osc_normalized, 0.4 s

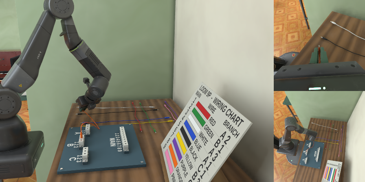R 342 263 62, -39 65 -65, 84 54 4, 7. Base. Camera 428 -1018 479, 15 96 -25, 99 -16 -1

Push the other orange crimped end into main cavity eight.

[0.185, -0.386, 0.472, -0.327, -0.305, -0.074, 1.00, 0.000, 0.000, 0.000]
